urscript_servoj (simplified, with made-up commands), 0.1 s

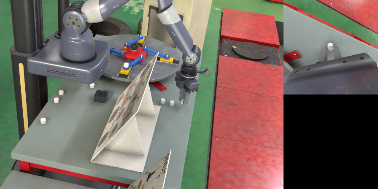R joints 1 60 82 1 38 -41, 545 -4 40, 0 1 -100, 64 -77 0, 20. Torso joints 584. Base. Camera 546 -1459 1011, -11 82 -56, 98 19 9
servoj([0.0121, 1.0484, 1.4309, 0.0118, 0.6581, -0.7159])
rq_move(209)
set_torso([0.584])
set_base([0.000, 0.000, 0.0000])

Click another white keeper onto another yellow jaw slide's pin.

servoj([0.0104, 1.0079, 1.4383, 0.0112, 0.6933, -0.7135])
rq_move(255)
